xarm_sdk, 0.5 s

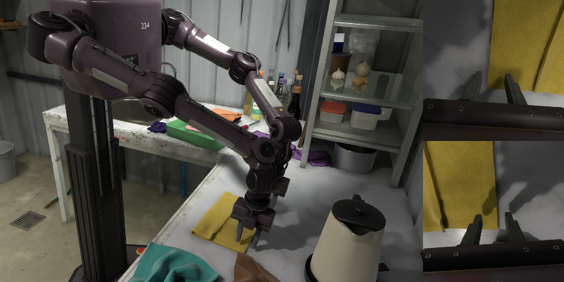R 556 -20 27, -10 -2 -99, 98 14 -11, 38. L 530 163 28, -10 -1 -99, -98 -14 10, 38. Camera 836 -714 676, -47 78 -42, 85 53 5
right.set_servo_cartesian([556.1, -20.1, 27.5, -174.0, 0.2, 98.0])
right.set_gripper_position(291)
left.set_servo_cartesian([530.0, 163.0, 28.3, 174.1, 0.0, -81.9])
left.set_gripper_position(291)

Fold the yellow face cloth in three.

right.set_servo_cartesian([556.8, -20.1, 21.4, -174.0, 0.3, 98.0])
left.set_servo_cartesian([529.7, 163.5, 22.3, 174.1, 0.0, -81.9])
